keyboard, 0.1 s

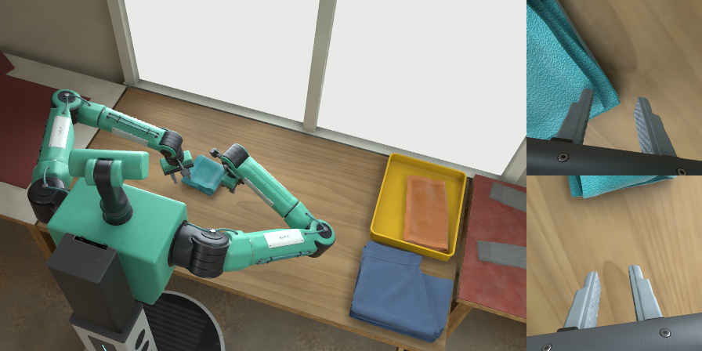R -50 1681 1179, -1 99 15, 46 -13 88, 29. L -251 1744 1258, 11 99 3, -94 11 -32, 42. Base. Camera 1780, 3 81 59, 100 -3 0

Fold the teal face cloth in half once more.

L> a1 r5 q1
